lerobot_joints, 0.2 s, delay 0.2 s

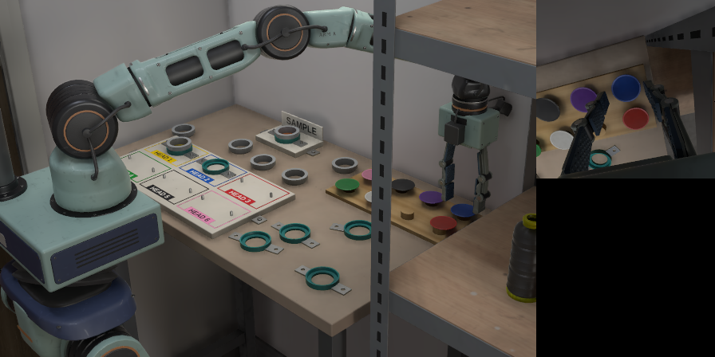R joints 20 69 -19 41 19 72 -35, 644 -310 56, 0 0 -100, 4 -100 0, 61. Torso joints 399. Base. Camera -537 -1224 876, 54 70 -47, 77 -63 -5
{"j1.pos": 20.2, "j2.pos": 68.9, "j3.pos": -19.2, "j4.pos": 41.0, "j5.pos": 18.6, "j6.pos": 72.2, "j7.pos": -35.4, "grip.pos": 44, "t1.pos": 398.8, "forward.pos": 0.0, "left.pos": 0.0, "turn_left.pos": 0.0}

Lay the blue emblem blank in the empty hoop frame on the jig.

{"j1.pos": 20.4, "j2.pos": 70.4, "j3.pos": -19.1, "j4.pos": 39.8, "j5.pos": 18.7, "j6.pos": 71.7, "j7.pos": -35.1, "grip.pos": 44, "t1.pos": 398.8, "forward.pos": 0.1, "left.pos": 0.0, "turn_left.pos": 0.0}
